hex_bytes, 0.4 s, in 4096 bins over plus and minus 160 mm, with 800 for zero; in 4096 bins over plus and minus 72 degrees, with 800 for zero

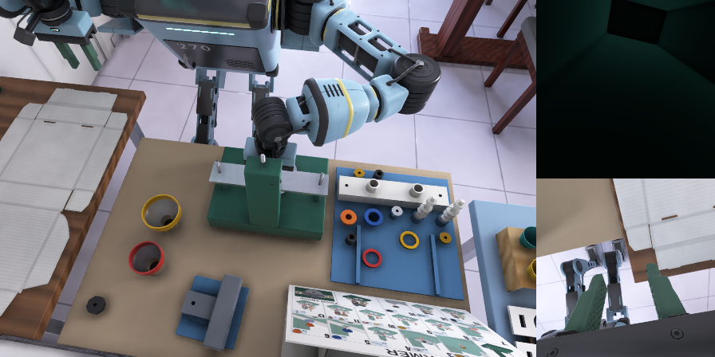R -427 548 634, 0 100 1, -99 0 14, 43. L -4 726 432, -3 100 -1, -99 -3 15, 19. Base. Camera 871, -1 86 51, 100 1 0

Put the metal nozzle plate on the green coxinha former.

8008008008008008009AE8017FD870800800800CC6800800800
